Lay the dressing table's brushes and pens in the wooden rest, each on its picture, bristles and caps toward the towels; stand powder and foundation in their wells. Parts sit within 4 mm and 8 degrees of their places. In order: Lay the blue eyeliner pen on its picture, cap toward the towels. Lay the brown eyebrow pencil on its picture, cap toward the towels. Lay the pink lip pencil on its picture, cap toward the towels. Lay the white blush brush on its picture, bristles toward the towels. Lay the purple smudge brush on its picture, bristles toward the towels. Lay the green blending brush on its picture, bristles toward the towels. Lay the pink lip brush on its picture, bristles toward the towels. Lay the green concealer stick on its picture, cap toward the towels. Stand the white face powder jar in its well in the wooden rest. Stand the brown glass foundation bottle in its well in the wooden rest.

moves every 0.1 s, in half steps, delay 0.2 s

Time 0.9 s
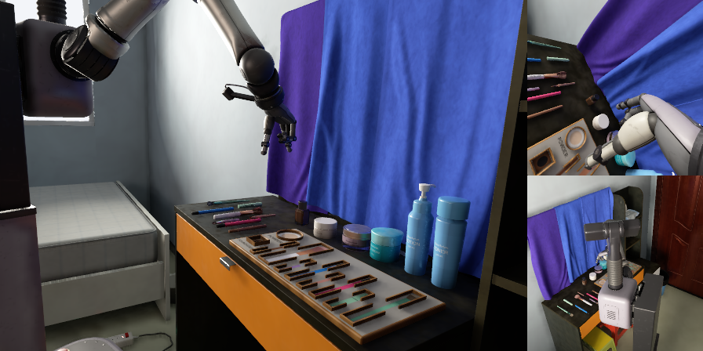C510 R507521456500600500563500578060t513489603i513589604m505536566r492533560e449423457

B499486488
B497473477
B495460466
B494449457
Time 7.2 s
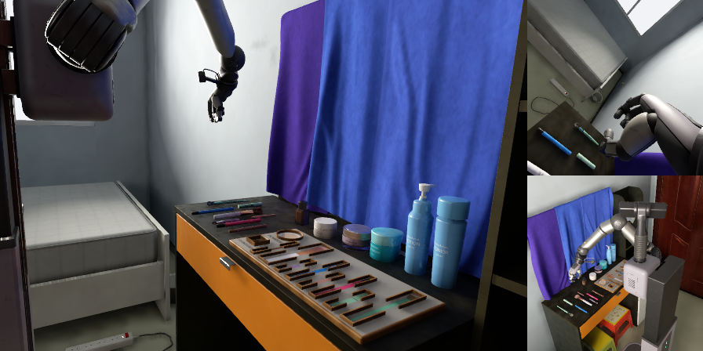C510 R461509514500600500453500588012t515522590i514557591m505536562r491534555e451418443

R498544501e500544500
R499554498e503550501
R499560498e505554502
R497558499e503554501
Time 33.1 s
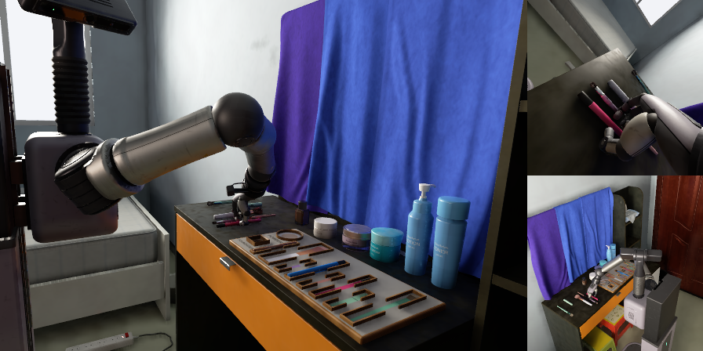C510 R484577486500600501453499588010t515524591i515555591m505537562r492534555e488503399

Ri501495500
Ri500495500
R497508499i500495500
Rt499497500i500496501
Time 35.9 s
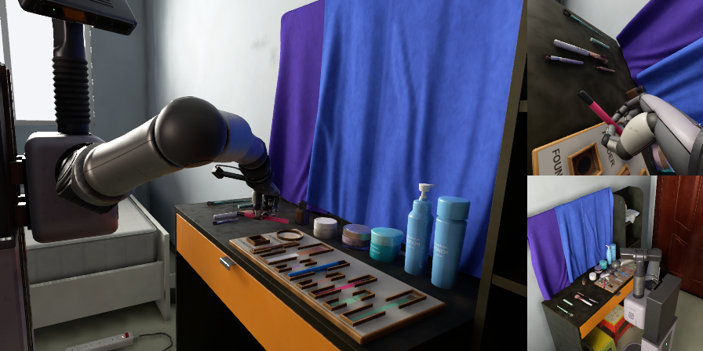C510 R500565457499600500544500590001t515528590i516546591m506537554r491536548e475508362

R573498376497624499500e487546471
R572500374497624499500e493524488
R570500375498624501500
R571502377498622501500
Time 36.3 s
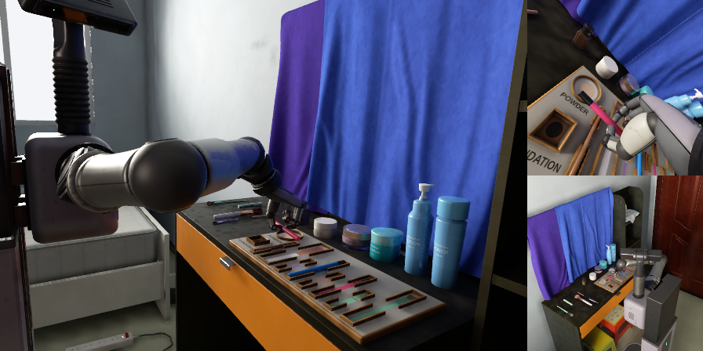C510 R514565433499600501596500528001t515528590i516546591m506537554r491536548e471520353

R569506378496622501500
R565512384496614500500
R558518395496604500500
R547522416496584500500
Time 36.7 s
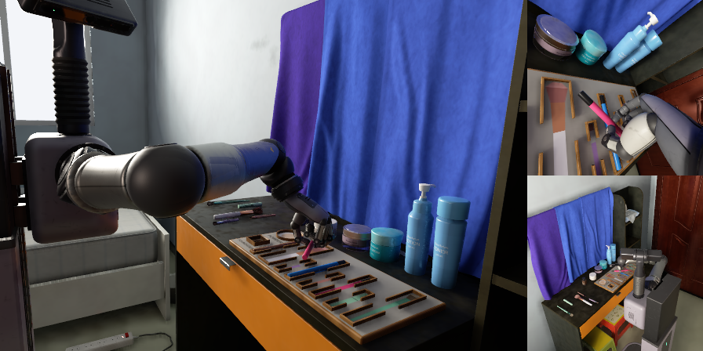C510 R526565412499600502590501455001t515528590i516546591m506537554r491536548e471520353

R533524440496560501500
R519520465498536501500
R508516482
R502508493499506498500
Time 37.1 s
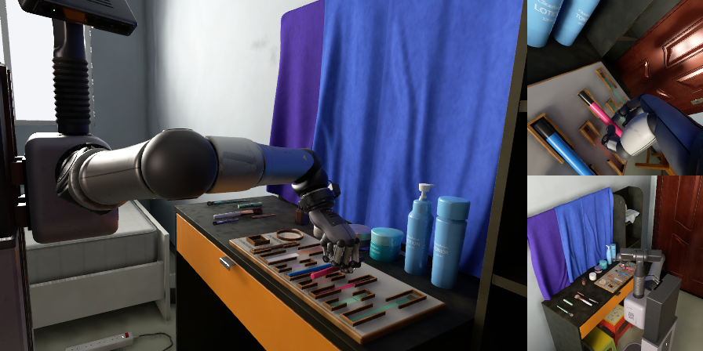C510 R535569396500600500554501416001t515528590i516546591m506537554r491536548e474516357

R500504500
hold
hold
hold
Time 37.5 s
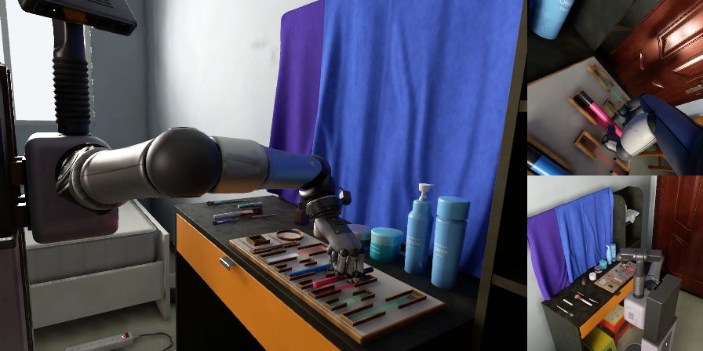C510 R537571393500600500547500412001t515528590i516546591m506537554r491536548e475516358

R498502501
R498508501
R498514501
R498516501
hold
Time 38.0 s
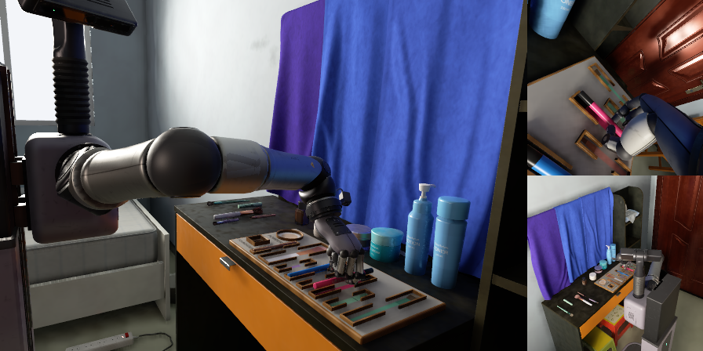C510 R537572393500600500547500412001t515528590i516546591m506537554r491536548e475516358

R498504501
hold
hold
hold
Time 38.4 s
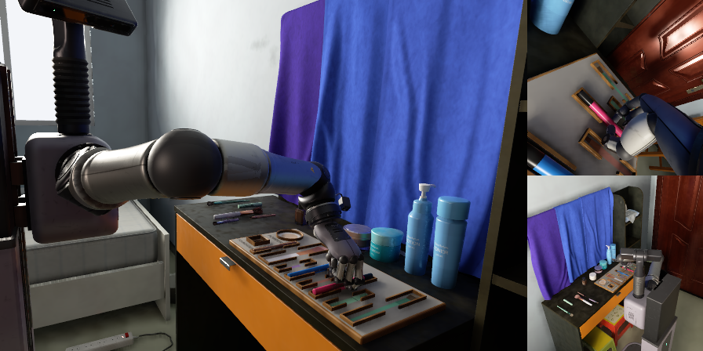C510 R537574393500600500547500412001t515528590i516546591m506537554r491536548e475517358

Rt500502500i500498499
Rt499500500i500499500
Rt500499500i500502500
Rt500497500i499503500
Rt500496501i499504500
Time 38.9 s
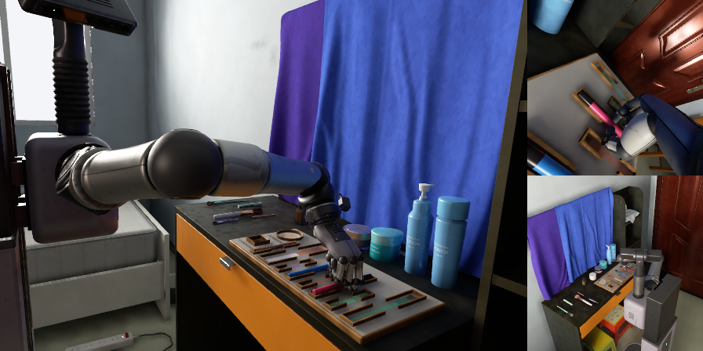C510 R537574393500600500547500412002t514528591i515547592m506537554r491536548e475517358

Rt500497500i499505500m500500501r500500501
Rt500499500i499505500
Rt500500499i499505500
R500494500
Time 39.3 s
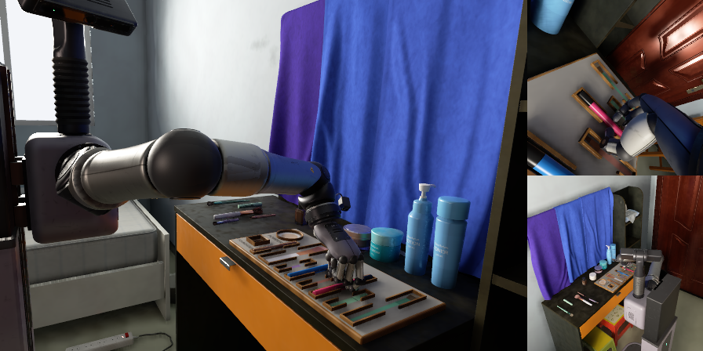C510 R537574393500600500547500412007t514524591i515551591m506537554r491536549e475517358

R500484500i500502500
R497474503i500500499m500500502r500499501
R495466508500496500500i500499500m500499504r500499503
R488464524500484500500m500500505r500499504
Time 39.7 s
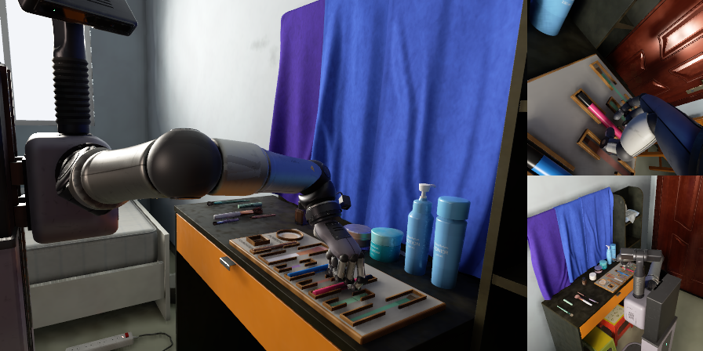C510 R537573393500600500547500412009t514524590i514555591m506537555r491536549e475517358

R479464546500464500500m500500505r500499504
R464470575500440500500r500499503
R450476605500416500500
R437484628500398500500t500500501r500500501
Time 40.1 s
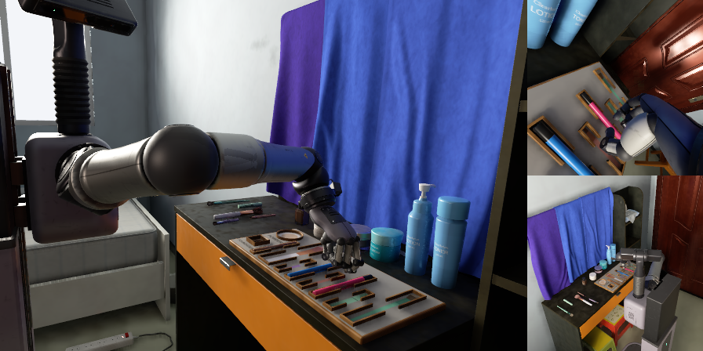C510 R534567398500600500559500419009t514524590i515554591m506537561r492534554e474515358

R430492644500388500500
R428496649500382500500
R427498652500380500500m500500501e512480521
R427498652501378502500e516476532
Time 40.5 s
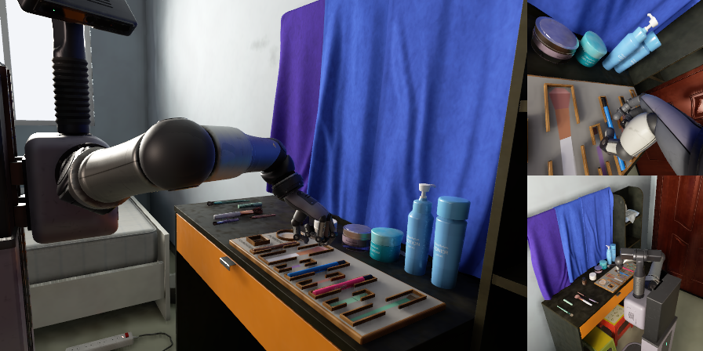C510 R524565421500600500595500467009t514524591i515554591m506537562r492534555e473513357

R428500654501378502500e523472543
R426500654501378502500e526466558
R426500654503380501500e531466572
R428498654503380501500e535470587
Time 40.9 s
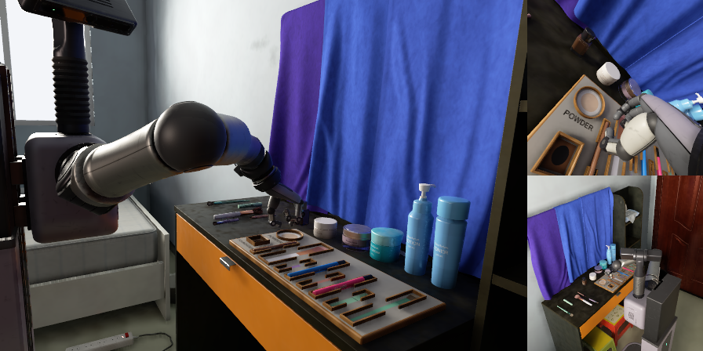C510 R511565447500600499592501540009t514524591i515554591m506537562r492534555e476508363

R428498654503378501500e540482600
R428502654503378501500e546502615
R428506655503380501500e551530628
R432512648503386501500
